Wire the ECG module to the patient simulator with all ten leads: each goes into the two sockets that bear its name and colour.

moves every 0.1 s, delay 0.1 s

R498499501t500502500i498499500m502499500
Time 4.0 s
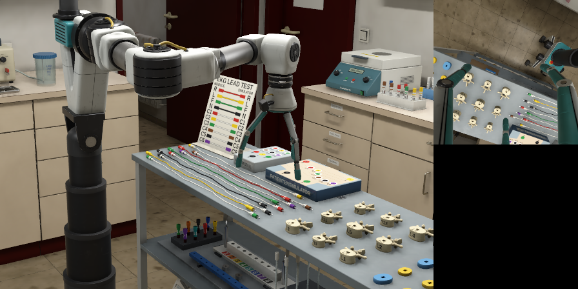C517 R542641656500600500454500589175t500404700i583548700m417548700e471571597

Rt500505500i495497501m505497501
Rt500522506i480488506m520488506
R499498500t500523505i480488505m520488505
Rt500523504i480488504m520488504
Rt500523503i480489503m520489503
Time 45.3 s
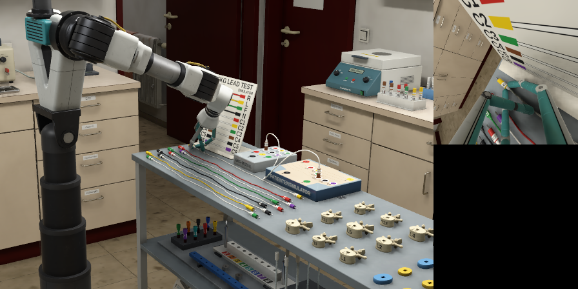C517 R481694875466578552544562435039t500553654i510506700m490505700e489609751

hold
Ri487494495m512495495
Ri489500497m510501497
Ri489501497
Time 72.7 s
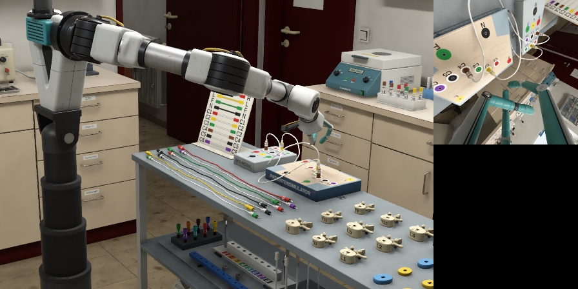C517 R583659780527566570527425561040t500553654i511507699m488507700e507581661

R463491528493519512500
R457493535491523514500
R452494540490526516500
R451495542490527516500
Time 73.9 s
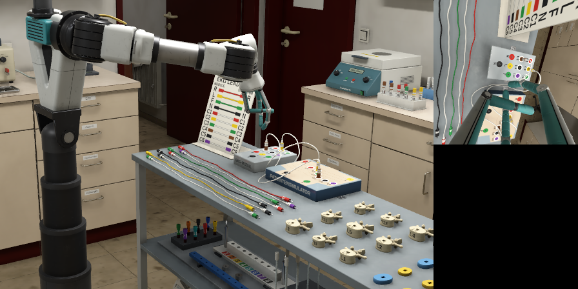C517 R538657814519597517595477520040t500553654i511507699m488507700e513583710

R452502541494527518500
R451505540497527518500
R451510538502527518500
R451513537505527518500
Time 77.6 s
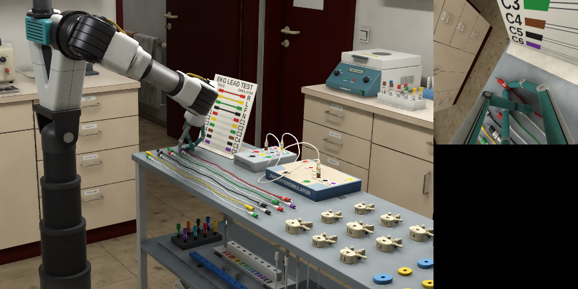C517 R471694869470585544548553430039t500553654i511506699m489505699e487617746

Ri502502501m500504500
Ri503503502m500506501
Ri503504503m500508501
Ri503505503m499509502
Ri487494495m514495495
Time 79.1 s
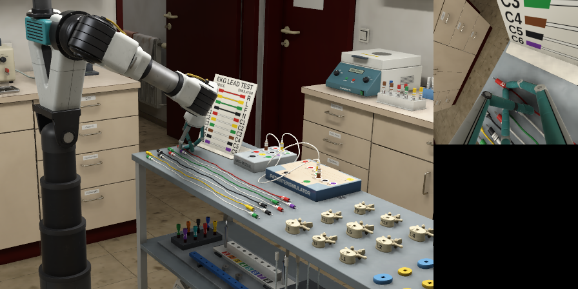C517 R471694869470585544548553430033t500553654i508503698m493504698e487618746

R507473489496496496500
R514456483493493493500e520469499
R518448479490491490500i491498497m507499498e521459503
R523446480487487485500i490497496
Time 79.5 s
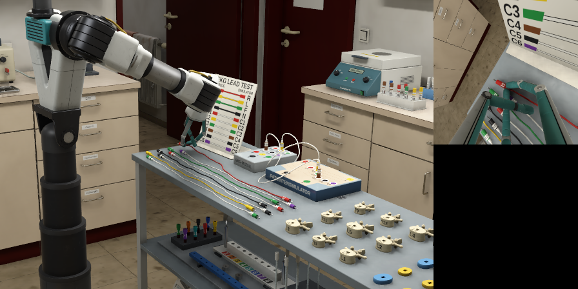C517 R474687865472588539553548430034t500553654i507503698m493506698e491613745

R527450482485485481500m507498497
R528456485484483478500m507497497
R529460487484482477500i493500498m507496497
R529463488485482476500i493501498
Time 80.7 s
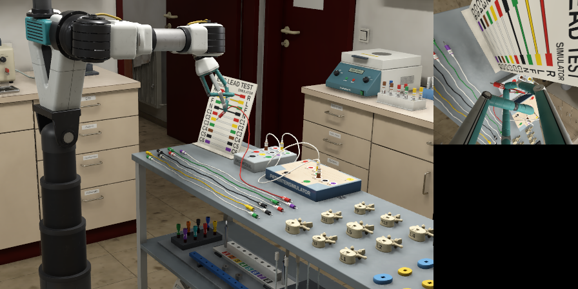C517 R513650845547588497585453475032t500553654i505500697m493505698e496575756

R536500480498482472500e516496477
R536502479499482472500e517497473
R535505480500483473500e516500473
R530515482500484476500e512509479
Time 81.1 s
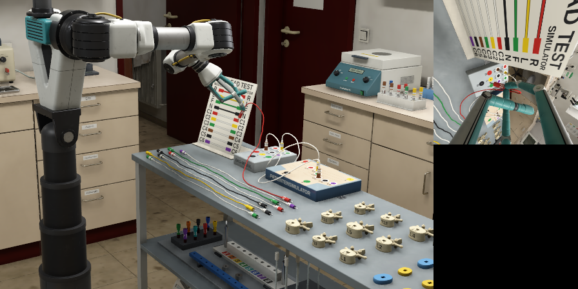C517 R529648839574567509567426494032t500553654i505500697m493505698e502574747

R525523486500487481500
R515531491499492488500
R506536496e498531496
R500538500500499498500e495537498
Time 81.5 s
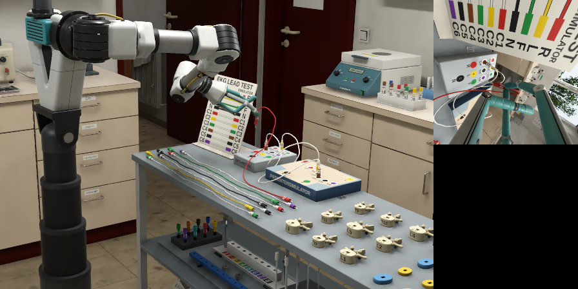C517 R538656834584550520551414503032t500553654i505500697m493505698e504580743

R498538501
R498534500
R498528500
R498518500
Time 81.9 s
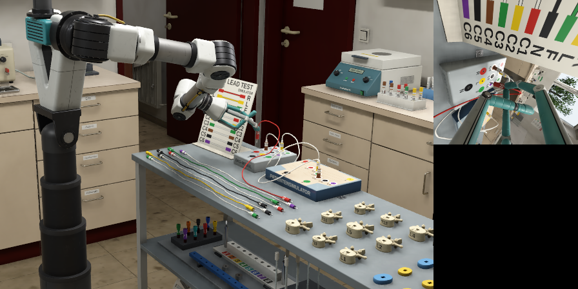C517 R538669835584549521550413503032t500553654i505500697m493505698e501591743

R498510500
hold
hold
hold
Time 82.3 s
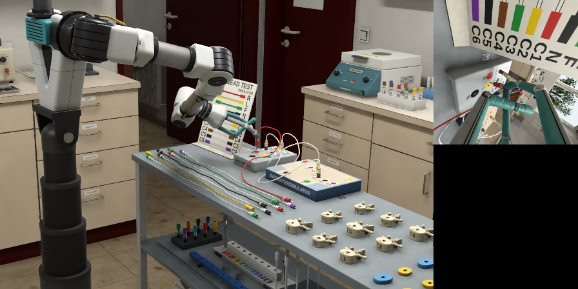C517 R538673835584549521550413503032t500553654i505500697m493505698e501593743

R499499502498499502500
R499498505496498504500
R500498508494497507500e501488504
R500498509493497508500
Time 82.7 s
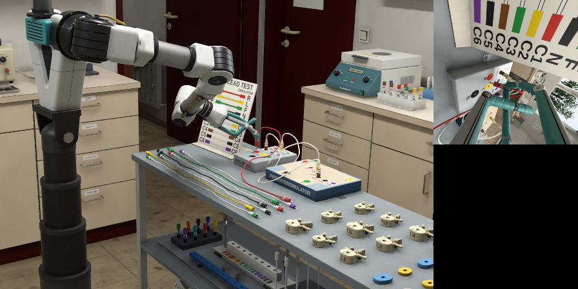C517 R538674836582554520554416507032t500553654i505500697m493505698e501592744

R499498509494497507500
R498499507495497506500
hold
R499498502498499502500
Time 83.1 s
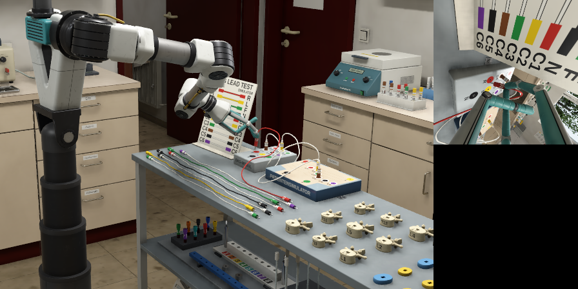C517 R538674838577561519559421514032t500553654i505500697m493505698e501589745

hold
hold
hold
R500499501
R502499502
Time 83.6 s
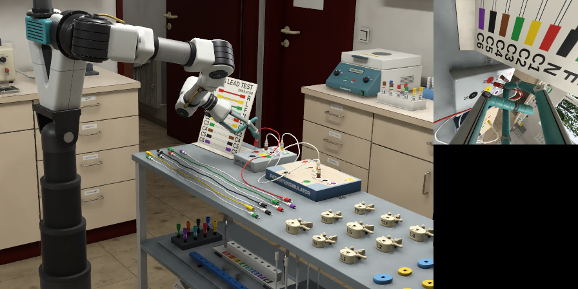C517 R538674839576562519560421515032t500553654i505500697m493505698e501588745

R503499502
R503499502
hold
hold
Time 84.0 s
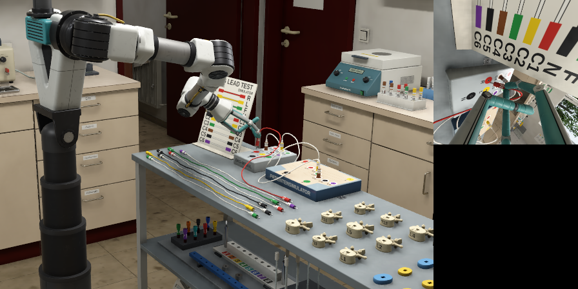C517 R539674839576562519560421515032t500553654i505500697m493505698e501588745

hold
R499501502
R499503503
R499505502
R498504500
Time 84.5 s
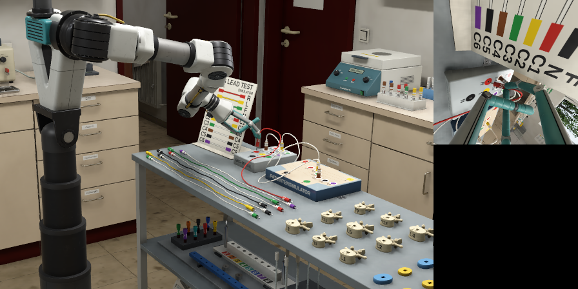C517 R540675840576562519560421515032t500553654i505500697m493505698e500590746

R498504498
R498503497
R497501496
R496499495
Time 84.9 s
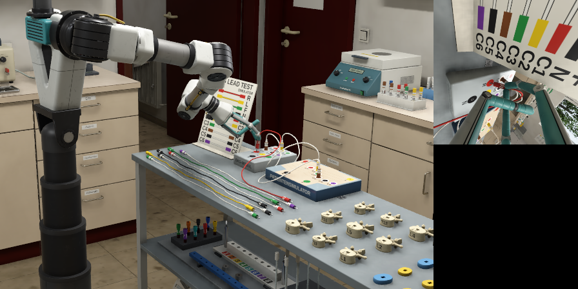C517 R539677839576562519560421515032t500553654i505501697m493505698e500590746

R496498494
R496497494
R496497494
Re502497498
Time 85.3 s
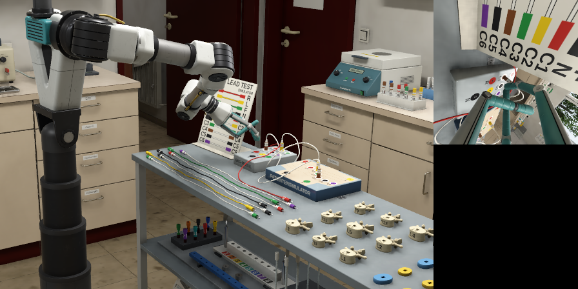C517 R538676837576562519560421515030t500553654i503501696m494505698e501590744

R498498498
hold
hold
Ri510507503m492503502
hold
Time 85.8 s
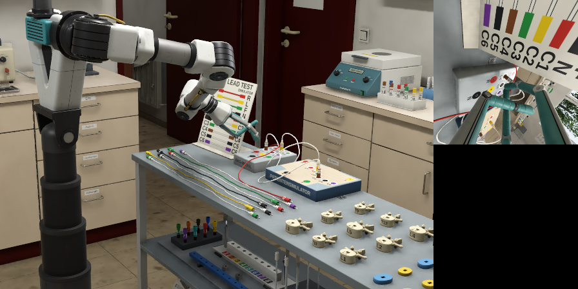C517 R538676837576562519560421515030t500553654i503501696m494505698e501589744

Ri509506503
hold
hold
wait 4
R504496491499494501500
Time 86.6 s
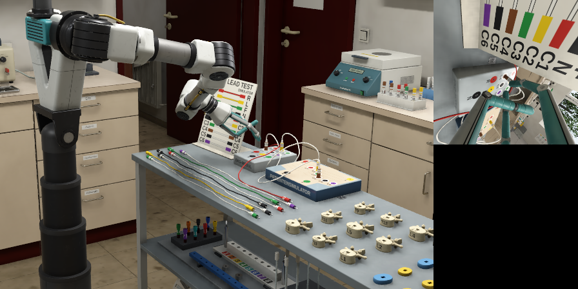C517 R538676837576562519560421515043t500553654i513508700m487508699e501589744

R510493480498486503500
R517491466497478506500
R521491459496473508500e530482419
R523493456495471508500
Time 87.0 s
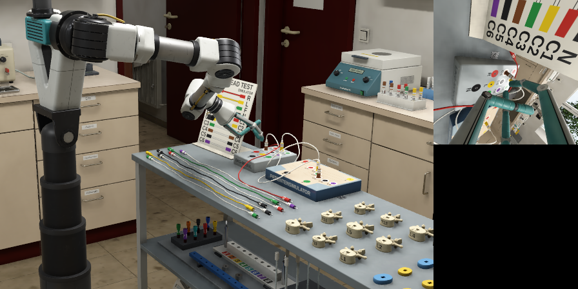C517 R542675830569566530559425528043t500553654i513508700m487508699e510583725

R521497458496471508500e516488419
R516499467497476506500e508494434
R511500477498482505500
R506499488499489503500
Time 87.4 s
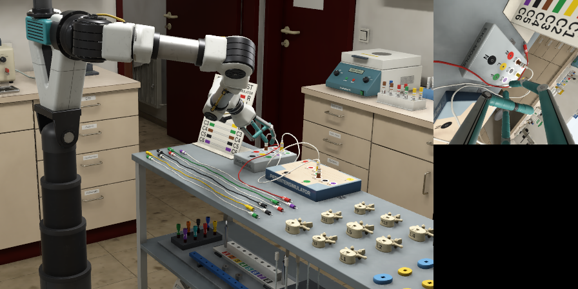C517 R548675818552572545554431548043t500553654i513508700m487508699e514580704

R503499494
R500500498499498500500
hold
hold
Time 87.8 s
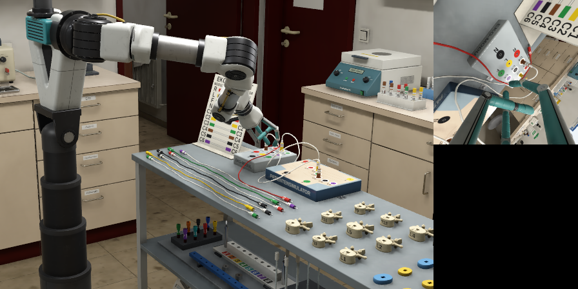C517 R549675815546574549551433554043t500553654i513508700m487508699e515579698

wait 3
R499498500
hold
hold
R501501501
R503504503
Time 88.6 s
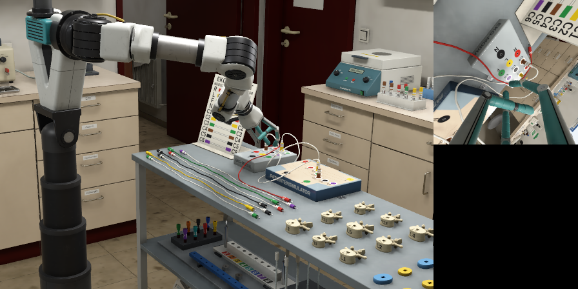C517 R550675815546574549551433554043t500553654i513508700m487508699e515579698

R504506505
R505507506500500501500
R505507507
R505507507
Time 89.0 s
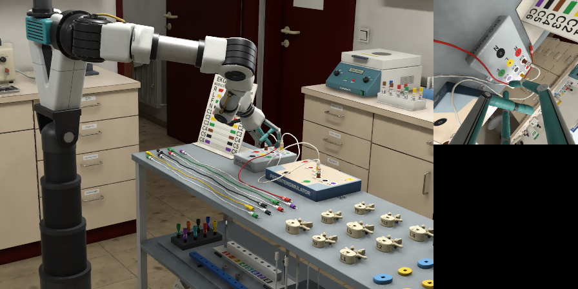C517 R551677816546574549551433554043t500553654i513508700m487508699e514580700

R504507505
R503505504
R501503503
hold
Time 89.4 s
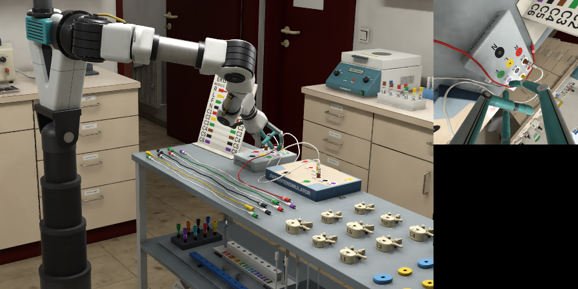C517 R554680818545575549551434554043t500553654i513508700m487508699e514583703

hold
hold
Ri488493496m510494498
Ri486491494m514491494
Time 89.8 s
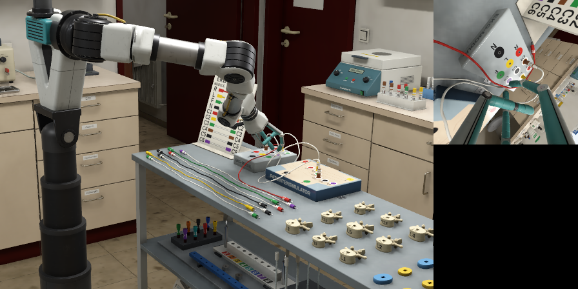C517 R554680818545575549551433554043t500553654i513507700m487508699e514583703

Ri486491494m514492494
Ri486493493m515493493
Ri485495493m515494493
Rm516495493
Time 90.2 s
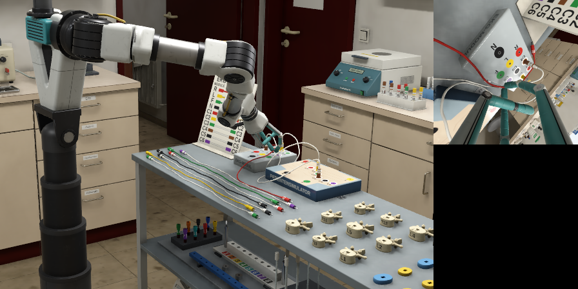C517 R554680818545575549551433554031t500553654i505498696m493499696e514583703

Ri485496493
Rm516496493
Ri484497493
Rm517497493
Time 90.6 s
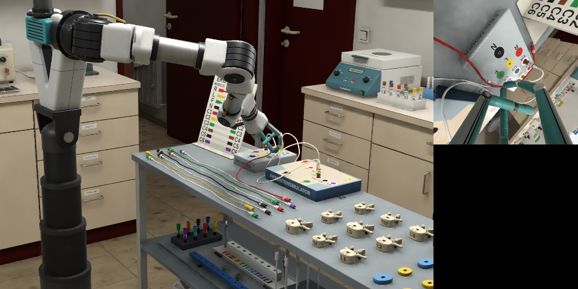C517 R554680818545575549551433554032t500553654i505496695m493497696e514583703

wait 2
R500493502
R501487504
R502481507
R502479509e501487504
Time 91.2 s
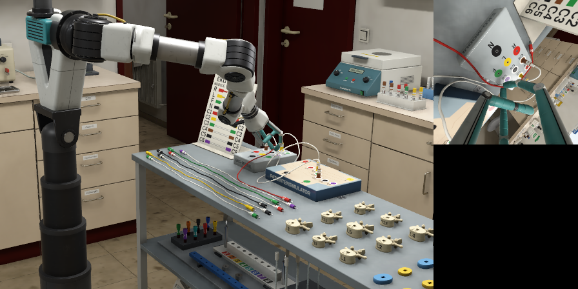C517 R554677819545575549551433554032t500553654i505496695m493497696e514581703

R502477510501500499500e501485504
R502477510
R502476509500499499500
R502476509
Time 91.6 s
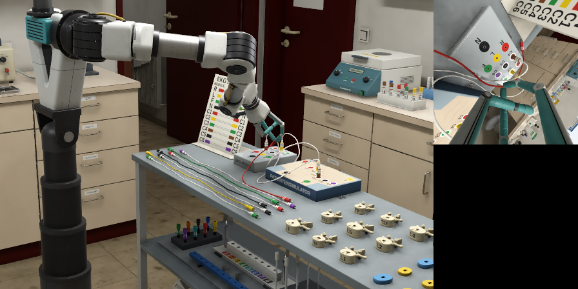C517 R556670823546574549550433554032t500553654i505496695m493497696e515576705

R502475509500498500500
R501475508500497500500
R501472508500496500500
R501471508500495500500
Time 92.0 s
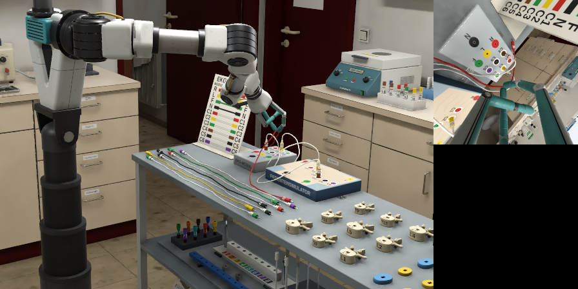C517 R557661826544574551549433556032t500553654i505496695m493497696e515570706

R500470508500495500500
R500470508500494500500e500485496
R499470507500494500500e500488495
R500469506500494500500e499483496
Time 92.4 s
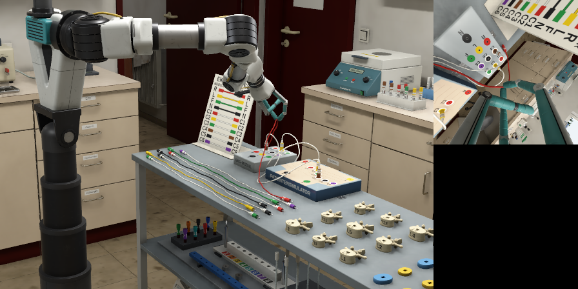C517 R557652829541574554545433558032t500553654i505496695m493497696e515565706

R500469504500494500500
R499470503500493500500
R499469500500493500500
R499468498500494500500
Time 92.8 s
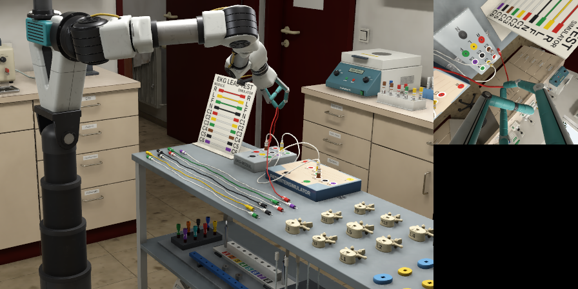C517 R557641830536574557540433562032t500553654i505497695m493497696e514557703

R499469496500494500500e498483488
R499470494499495500500e499490487
R499472493499495500500e499491487
R499474493500495500500e498489487
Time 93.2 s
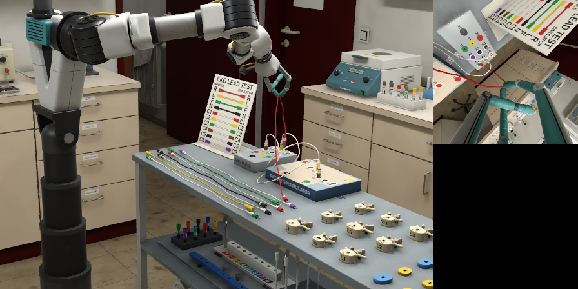C517 R557630828532574559536433565032t500553654i505497695m493497696e514552699

R498478495500496499500
R498484496500497499500
R498490499
R498495500
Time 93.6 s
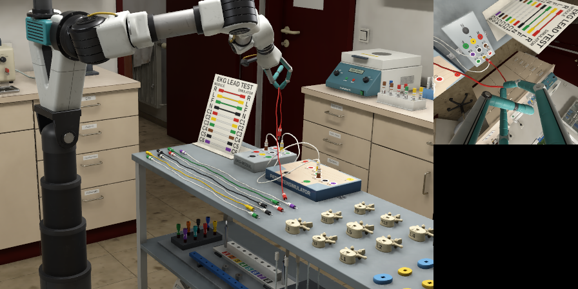C517 R557624827530574561532432566032t500553654i505497695m493497696e513549696

hold
R498498500
hold
hold
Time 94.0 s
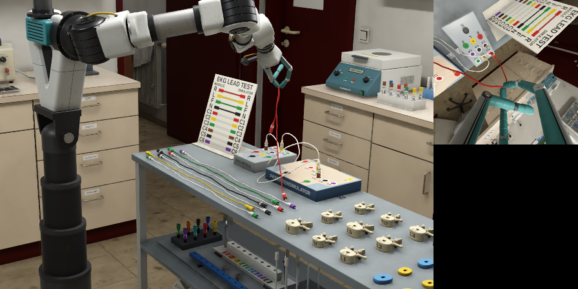C517 R557624827530574561532432566032t500553654i505497695m493497696e513549696

hold
hold
hold
hold
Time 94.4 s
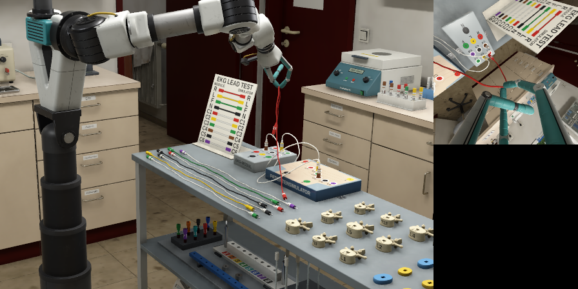C517 R557624827530574561532432566032t500553654i505497695m493497696e513549696

hold
hold
hold
hold
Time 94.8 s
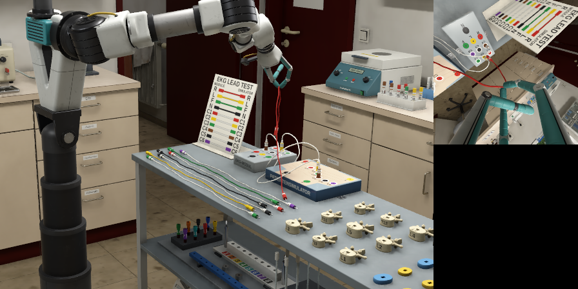C517 R557624827530574561532432566032t500553654i505497695m493497696e513549696

hold
hold
hold
hold
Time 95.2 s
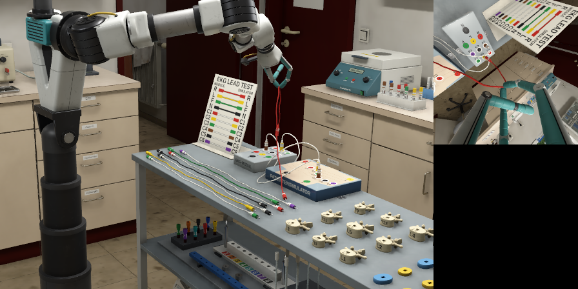C517 R557624827530574561532432566032t500553654i505497695m493497696e513549696

hold
hold
hold
hold
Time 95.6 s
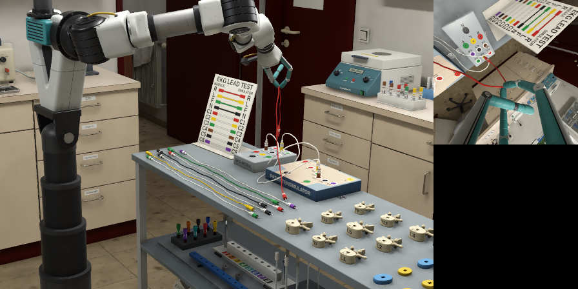C517 R557624827530574561532432566032t500553654i505497695m493497696e513549696

hold
hold
hold
hold
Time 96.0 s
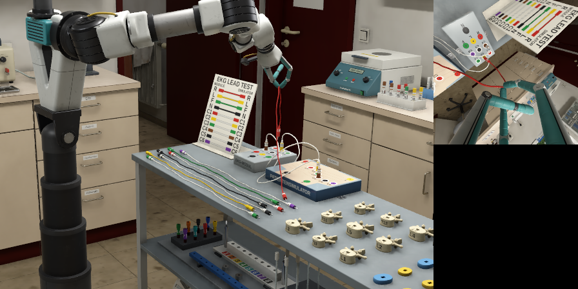C517 R557624827530574561532432566032t500553654i505497695m493497696e513549696

hold
hold
R495496496
R491493491
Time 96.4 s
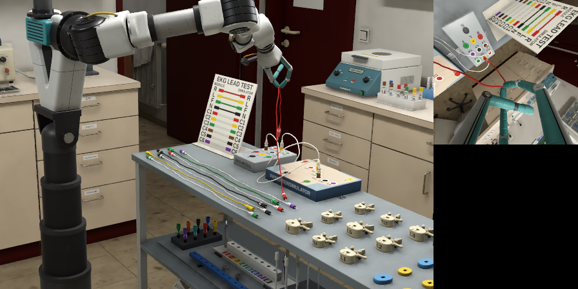C517 R557624827530574561532432566032t500553654i505497695m493497696e513549696

R486490486499500501500
R483489484
R479491485499498501500
R474494487500496500500
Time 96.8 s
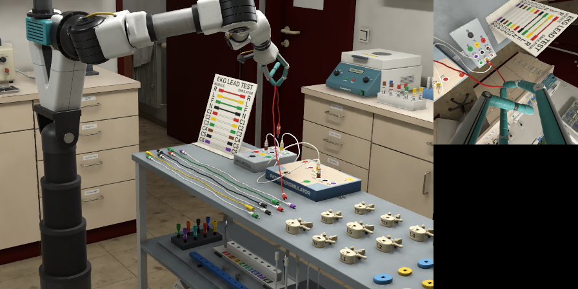C517 R552621822529574560533433567032t500553654i505497695m493497696e512547690

R470498489500493500500e498500482
R466502492500492500500e498499485
R464506494500491500500
R463507496500490500500
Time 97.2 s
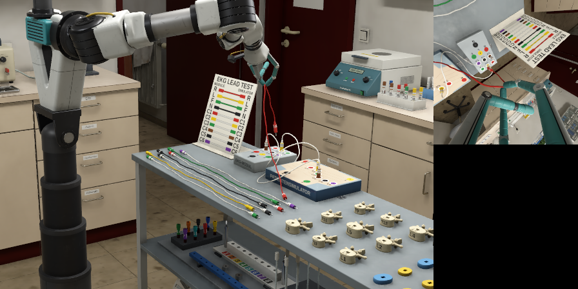C517 R541621818524574563526433569032t500553654i505497695m493497696e512547684

R463508496500489500500
R463508497500489500500
R463508499499490500500
R464509502499490500500
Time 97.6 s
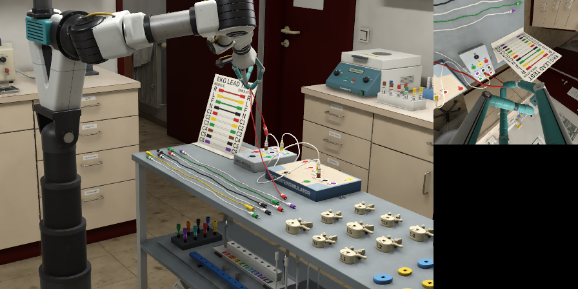C517 R528625817516574565517433572032t500553654i505497695m493497695e512549681

R466510505500491500500
R468510507500491501500e501502504
R472510508500492501500e501500508
R474510510500492500500
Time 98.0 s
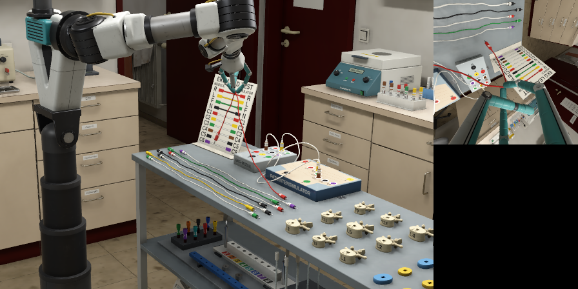C517 R517628819508574566510433574032t500553654i505497695m493497695e512550683

R475512513500493500500
R477512515500494500500
R478512516500494500500
R479512517500494500500
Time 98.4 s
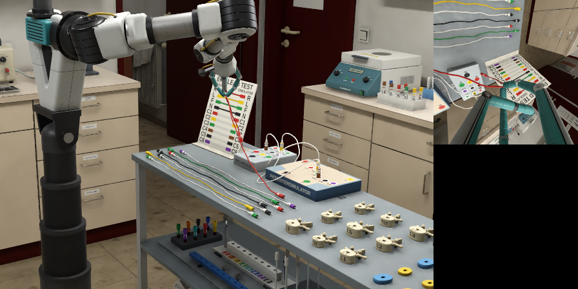C517 R508633824503575567504433575032t500553654i505497695m493497695e513552689

R479512517500494500500
R479512517500494500500
R481511516500495500500
R482510514501495500500
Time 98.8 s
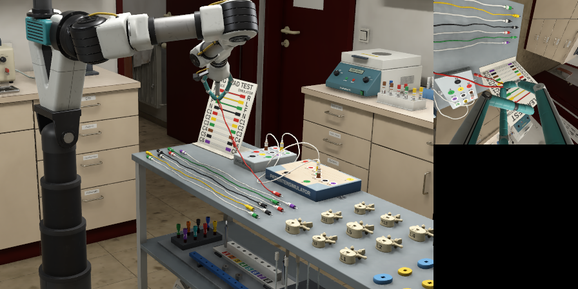C517 R501638830498575566498434575032t500553654i505497695m493497695e514554696

R485508511501496500500e500503513
R488506508500497500500e500501510
R493502505e500499505
Re500500502
